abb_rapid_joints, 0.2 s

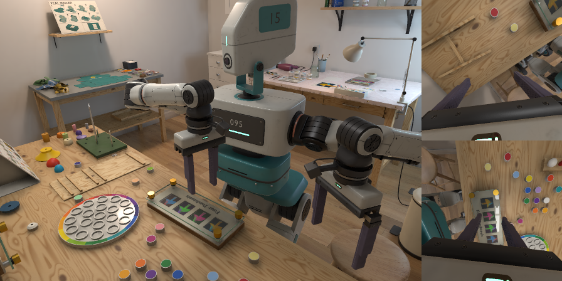R joints 112 5 -82 85 -69 101 12, 389 44 162, 0 0 -100, 95 -32 0, 60. L joints 138 80 -114 114 -72 108 0, 346 394 126, -1 -1 -100, -58 -82 1, 128. Torso joints 195. Base. Camera 907 479 617, -71 -55 -43, -60 80 -3
T_ROB_R: MoveAbsJ [111.8,4.5,-82.2,84.6,-68.9,100.9,12.3], vmax, fine, tool0;
T_ROB_R: g_MoveTo 59.8;
T_ROB_L: MoveAbsJ [137.6,80.0,-113.9,113.9,-72.3,107.8,-0.1], vmax, fine, tool0;
T_ROB_L: g_MoveTo 128.0;
Set_torso [194.8];
Set_base [0.0,0.0,0.0];

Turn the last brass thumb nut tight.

Stop;
